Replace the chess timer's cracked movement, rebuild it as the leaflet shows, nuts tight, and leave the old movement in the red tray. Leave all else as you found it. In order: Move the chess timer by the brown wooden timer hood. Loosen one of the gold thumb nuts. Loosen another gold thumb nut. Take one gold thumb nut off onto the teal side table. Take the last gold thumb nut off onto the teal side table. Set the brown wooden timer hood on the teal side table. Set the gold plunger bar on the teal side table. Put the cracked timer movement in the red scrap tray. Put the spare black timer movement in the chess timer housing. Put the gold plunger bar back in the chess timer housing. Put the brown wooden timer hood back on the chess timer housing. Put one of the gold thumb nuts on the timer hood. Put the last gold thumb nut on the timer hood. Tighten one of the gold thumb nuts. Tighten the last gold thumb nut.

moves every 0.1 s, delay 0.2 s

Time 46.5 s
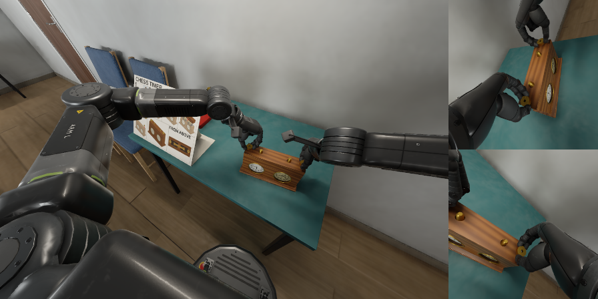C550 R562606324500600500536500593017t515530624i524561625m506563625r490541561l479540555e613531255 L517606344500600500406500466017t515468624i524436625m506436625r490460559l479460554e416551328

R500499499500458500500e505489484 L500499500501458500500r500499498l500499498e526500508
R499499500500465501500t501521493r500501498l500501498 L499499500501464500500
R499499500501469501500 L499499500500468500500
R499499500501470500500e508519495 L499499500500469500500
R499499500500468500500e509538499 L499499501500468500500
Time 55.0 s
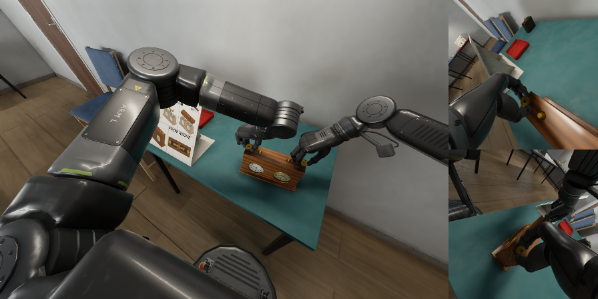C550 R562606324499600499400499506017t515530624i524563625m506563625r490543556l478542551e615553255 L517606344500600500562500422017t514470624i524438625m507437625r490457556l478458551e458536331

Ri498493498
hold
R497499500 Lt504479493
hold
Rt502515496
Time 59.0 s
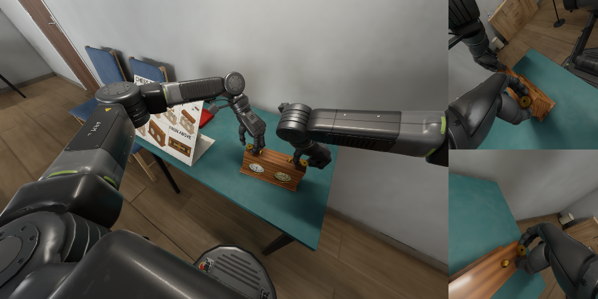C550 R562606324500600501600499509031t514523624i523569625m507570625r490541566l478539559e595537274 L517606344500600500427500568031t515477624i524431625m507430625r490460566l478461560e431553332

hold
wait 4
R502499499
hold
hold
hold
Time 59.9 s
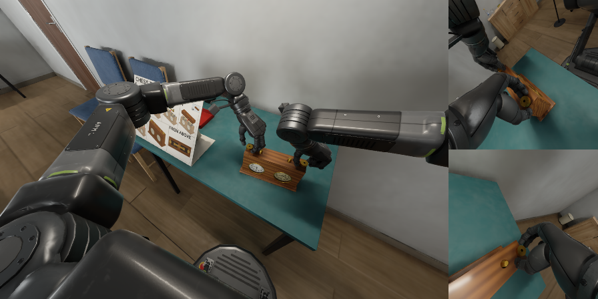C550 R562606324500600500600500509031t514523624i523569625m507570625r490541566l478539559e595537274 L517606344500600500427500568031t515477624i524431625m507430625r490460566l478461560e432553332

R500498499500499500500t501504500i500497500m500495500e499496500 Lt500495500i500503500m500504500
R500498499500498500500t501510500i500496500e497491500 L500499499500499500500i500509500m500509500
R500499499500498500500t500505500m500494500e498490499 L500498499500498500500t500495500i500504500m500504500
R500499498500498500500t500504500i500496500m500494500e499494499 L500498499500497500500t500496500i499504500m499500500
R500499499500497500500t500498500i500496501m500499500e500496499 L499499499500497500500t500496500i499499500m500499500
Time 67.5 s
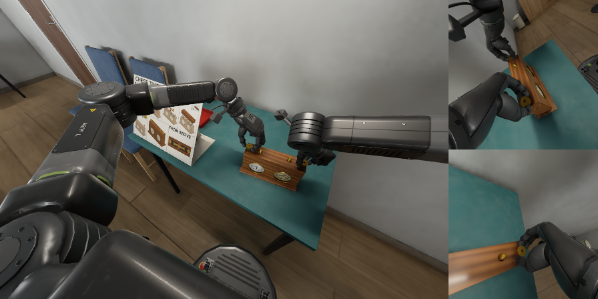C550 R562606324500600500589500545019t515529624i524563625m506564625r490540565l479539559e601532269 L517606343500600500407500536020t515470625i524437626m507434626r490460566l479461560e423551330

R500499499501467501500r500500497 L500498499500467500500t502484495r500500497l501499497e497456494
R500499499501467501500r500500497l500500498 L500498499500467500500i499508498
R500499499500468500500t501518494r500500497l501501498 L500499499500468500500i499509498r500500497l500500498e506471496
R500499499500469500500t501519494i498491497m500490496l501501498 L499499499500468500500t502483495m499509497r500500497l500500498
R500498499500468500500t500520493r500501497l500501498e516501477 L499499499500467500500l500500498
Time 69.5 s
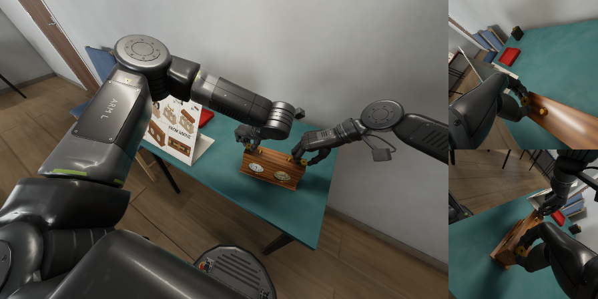C550 R562606324499600500402499519017t516530624i523562625m505562625r490543555l478542551e617552252 L517606344500600500552500415017t516469624i524438625m506437625r490458556l478458551e456531330

hold
hold
hold
hold
R498499499
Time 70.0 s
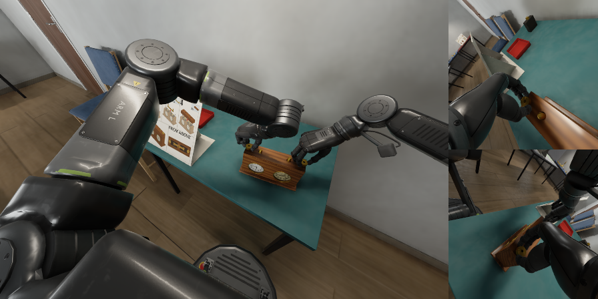C550 R562606324499600500400499505017t514530624i523562625m505562625r490543555l478542551e615554255 L517605344500600500564500423017t516469624i524438625m506437625r490458556l478458551e459533330

R497499499
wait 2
R498499500500501499500t500514496i499494498m500493498 L498499499500502500500t500485495i499508497m500507497r500499500
R498498500t500504499i500498499m500498499 Lt500495499i500502499m500502499r500499500
R498498499500502500500t500499500i500501500m500501500 L498499499500503500500t500501500i500499500m500499500r500501500
R498499499500505500500t500499500i500502500m500502500 L498499499500506500500t500501500i499499500m500499500r500501500
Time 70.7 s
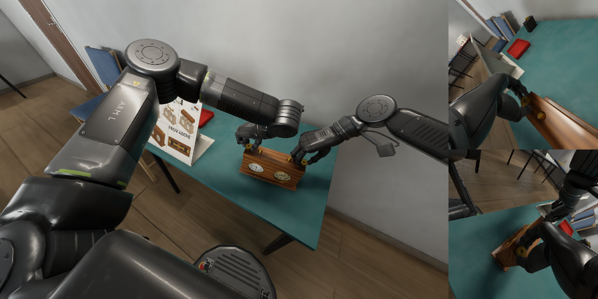C550 R562606324500600500400500506017t514529624i523561625m505562625r490543555l478542551e615554255 L517606344500600501563501423017t516469624i524438625m506437625r490458556l478458551e459533330

R498499499500514500500t500499500i500502500m500502500 L498499499500515500500t499502500i499498500m500498500
R499498499500523500500t500499500i500503500m500503500 L499499499500524500500t499502500i500498500m500498500
R499499499500534500500t501497500i500506500m500505500r500499502l500499501e513489479 L499499500500535499500t499505500i500494500m500495500r500500502l500501501e474492502
R499499500500541500500t501496500m501505500r500498504l500499503e512478478 L499499500500542499500r500500504l500502504
R499498499500542500500t501498500i500504500r500497505l500499503 L499498499500542500500i500497500r500501503l501502506
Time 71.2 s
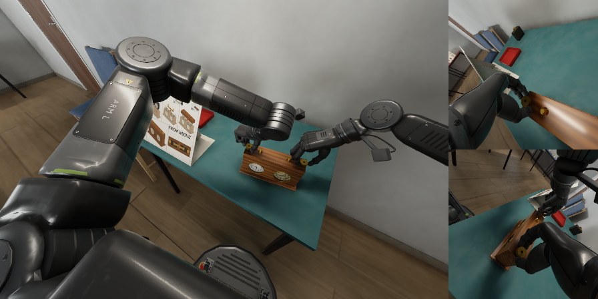C550 R561606324500600500405500530024t514526624i523564625m505565625r490543556l478542551e618553251 L517606343499600500542501409024t516473625i524434626m506434626r490458556l478458551e455532330

R499498499500538500500r500499506l501499505 L499498499500538500500t500501500r500501506l500500504
R499499499500535500500t500501500r500499503 L499499500500535500500l500500502e467500498
R499499500500534500500r500500502l500500503e498477498 L499500500500534499500r499500504l500500502
R499499499500535500500r500500502l500500502 L499499499500534499500
R499498500501535500500r500500502 L499498499500534499500r500500502l500500502
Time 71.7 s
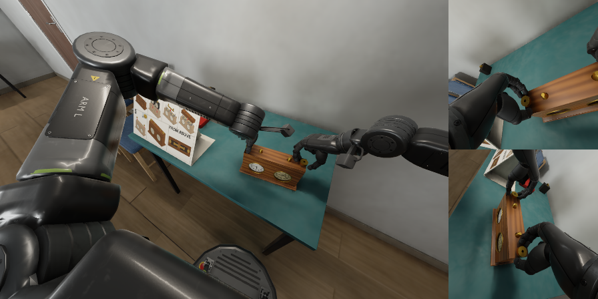C550 R562605324500600499446500584031t515523624i523569625m506569625r490540563l479540557e622542243 L517605344499600500472500404032t515477625i524430626m506430626r491460564l478460556e438529330

R499500500501535500500r500500502l500500501 L499500499499534500500
R500498500501535500500r500500502l500500501e491499516 L500499500499534500500e480496494
R500498500500534500500 L500499500500534499500l501501501
R500499500500533500500 L499498500500533499500e490493495
R499498500500533500500l501499501 L499498500500532499500
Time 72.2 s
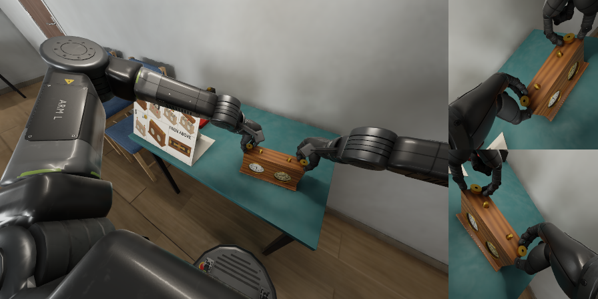C550 R562606324500600500506500600031t515524624i523569625m506569625r490540566l478540559e619537247 L517606344499600500422499438032t515477625i524430626m506430626r490460566l478460559e425529328

R499499499500531500500e482497525 L500498500500531500500e492517503
R499500499500531500500 L500500499500530500500e490534505
R499499499499530499500 L499499499500530500500e493541506
R499499499499529500500 L499499499501530500500
R500499499500527500500 L500499499500528499500
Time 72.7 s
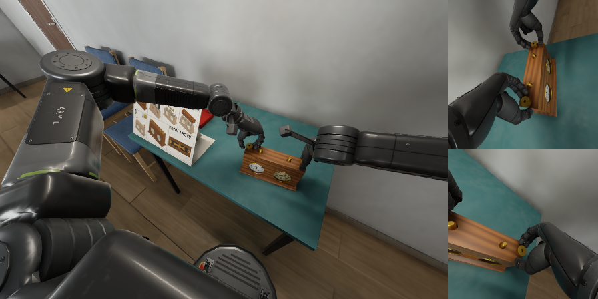C550 R562606324499600501560500580031t515524624i523569625m506569625r490540566l479539560e611537259 L517606344500600500401500490032t515477625i524430626m506430626r490460566l479461559e420535328

R501499498500518500500 L501498498500519499500
R500499498
hold
hold
hold
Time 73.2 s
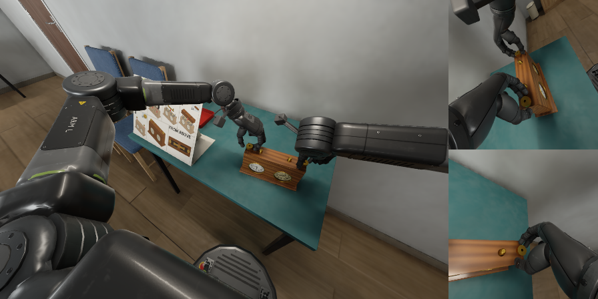C550 R561605324500600501582500558031t515524624i523569625m506569625r490540566l479539560e605537266 L517605343501600500402501522032t515477625i524430626m506430626r490460566l479461559e421545329

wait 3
R502499499
R502499499500501500500
hold
R500499499500500500500
hold
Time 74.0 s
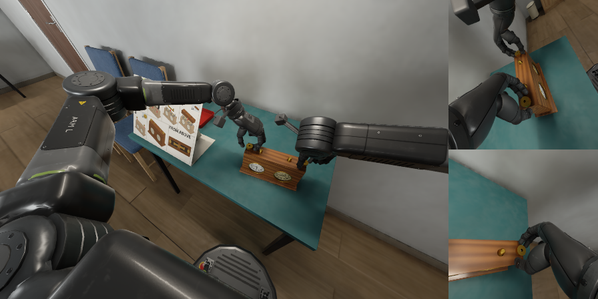C550 R562605324500600500582500558031t515524624i523569625m506569625r490540566l479539560e605538266 L517605343500600500402500522032t515477625i524430626m506430626r490460566l479461559e421545329

Rt500502500i500499500m500498500 Lt500497500i500503500m500503500
R500499500t500507500i500494500m500495500 Lt500494500i500506500m500506500
R500499500500499500500t500504500i500491500 L500500499500499500500t500494500
R500499500500498500500t500504500i500496500m500495500 L500500499500498500500t500494500i500506500m500506500
R500499499500497500500t500504500i500501500m501500500 L500499499500497500500t500498500i500505500m500501500
R500499499500497500500t500502499i500498499m500499499 L499499499500497500500t500493498i499503499m500504498r500500499
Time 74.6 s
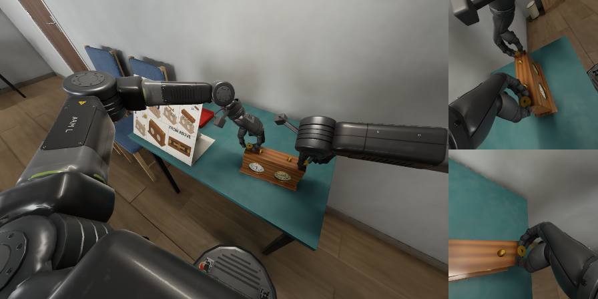C550 R562605324500600500581500558021t515528624i524564625m506565625r490540566l479539560e605538266 L517606343500600500402501521022t515472625i524435626m506435626r490460566l479461559e421545329

R500499499500495500500t501510497i499493498m500495498r500500498l500501498 L499499499500496500500t501484494i499506497m500508496r500500497l500500498
R500499499501487500500t502517494i499489497m499491496r500500497l500500497e508497491 L500499499500487500500t502481494i499508497m500510496l501500497
R500499499501478500500t502520493i499489497m499490496r500500497l501500497 L500499499501478501500t502483494r500500497
R500498499500472500500r500500497l501500497 L500498499501472501500r500500497l501499497
R500499499500468500500t501519494r500500497e520499476 L500499499500468500500t502484495m499510496
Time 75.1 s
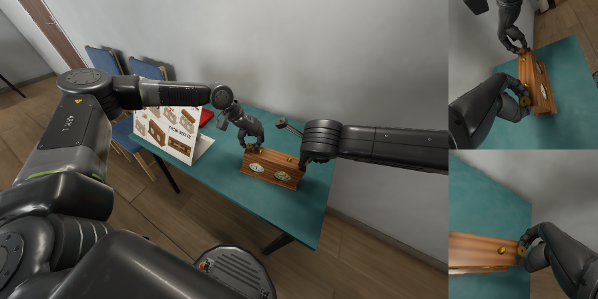C550 R562606324500600500571500570018t515530624i524562625m506564624r490540564l479539558e607537264 L517606343500600499400500506018t515469624i524437625m507436625r490460563l479461557e420544329

R500499499500467500500i498490497r500500497l500500498 L500499499500467500500t502486496i498507498r500500497l500500498
R500499499500464500500r500500497l500500498 L499499499500464500500t501487496i498506498m499509496r500500497l500500498e501513502
R500499499500461501500 L499499499500461500500t501486496i498507498l500500498
R500499499500460501500m500492497r500501497l500501498e513495476 L499499500500458499500t502483495i499508498m499511496r499499498l500499498
R500499499500462501500 L500499500500461500500t502481494i498510497m500511496r499499498
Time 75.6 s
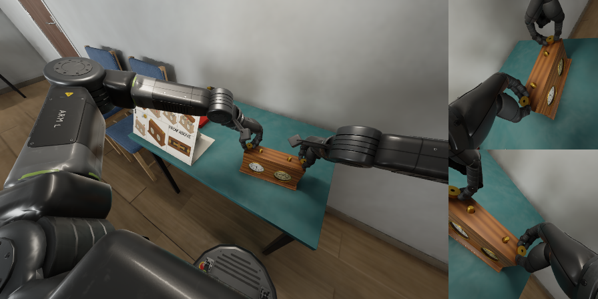C550 R562605324500600500518500598017t515531624i524562625m505563624r490540559l479539554e616537252 L517605343500600500414500449018t516469624i524437625m506436625r491460559l479460553e419538328

R500499499500465500500 L499499500500464500500l500499499
R500499499500466500500r499501499l500501499e504499494 L499499499500465500500r500499499l500499499
R500499500500466500500 L499499499500466501500
R500499500500467500500e504518499 L499499499500467501500
R499499500501467501500r500501499l500501499e504533502 L499499499500467500500t500481494r500499499
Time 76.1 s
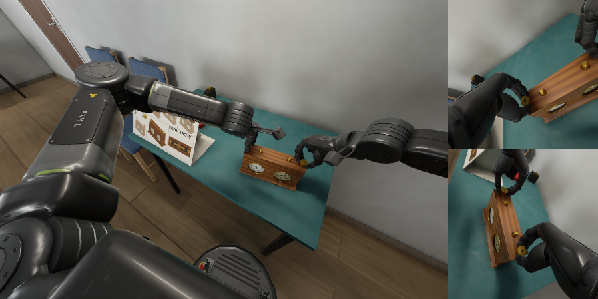C550 R562606324500600499454501589017t515531624i524562625m505563624r490541557l479541552e620536244 L517606344501600500465500406018t516469624i523437625m507437625r490459557l478459551e429541331

R499499500500465501500e500541508 L499499500500465500500
R499499500500458500500e493544518 L499499500500458501500
R499499499500454500500 L499499499500455501500e543494498
R498499499500459500500 L498499499500461500500e536483495
R498499499500469500500 L498499499500470500500e527481494
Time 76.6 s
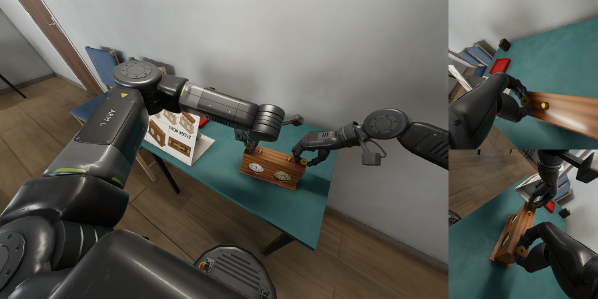C550 R562606324500600500409500541017t515530624i524562625m506563624r490542556l478542551e620551247 L517606344500600500532500405018t516469624i523437625m507437625r490458556l478459551e447542333

R498499499499483500500 L498499499500484500500
hold
hold
Rt500518494m500493498r500501500 Lt500482494i499509497m499509496r500499500
Rt500509498i499495499m500497499 Lt500491497i500504498m500505498
